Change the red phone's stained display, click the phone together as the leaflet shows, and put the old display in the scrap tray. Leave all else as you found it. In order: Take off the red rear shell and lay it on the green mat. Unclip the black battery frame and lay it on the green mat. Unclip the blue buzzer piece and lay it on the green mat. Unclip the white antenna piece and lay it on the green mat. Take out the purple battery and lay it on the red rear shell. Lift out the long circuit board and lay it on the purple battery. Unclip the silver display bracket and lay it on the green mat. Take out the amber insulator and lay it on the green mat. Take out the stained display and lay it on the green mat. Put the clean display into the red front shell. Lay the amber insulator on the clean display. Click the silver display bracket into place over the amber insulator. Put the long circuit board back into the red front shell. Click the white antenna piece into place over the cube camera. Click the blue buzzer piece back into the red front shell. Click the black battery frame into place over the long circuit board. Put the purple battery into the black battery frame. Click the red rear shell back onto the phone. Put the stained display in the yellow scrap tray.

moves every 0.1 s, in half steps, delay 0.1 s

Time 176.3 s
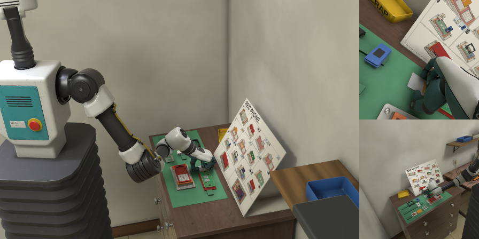C530 R517800650501600500598499521019t517524606i517570607m506544566r490540559l479540553e465732571

Rm500500501
Rr500500501l500500501
Rt500503499
Rm500500501
R498490502l501499501
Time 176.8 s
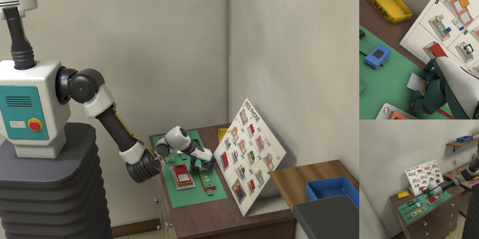C530 R517799650501600500598499521019t517523607i517570608m506544566r490541559l478541553e465732571

R496476501m500500501
R476464495r500500501
R444462482
R417472475
R403486471
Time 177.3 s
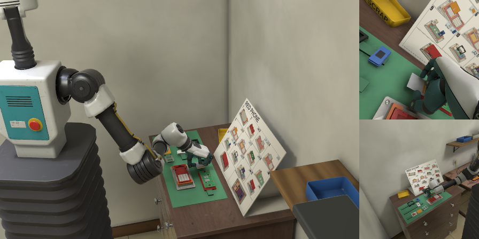C530 R514794649501600500598499521019t517524606i517570608m506544567r490541560l479540554e465731566

R415498475
R442506484
R471508494
hold
hold
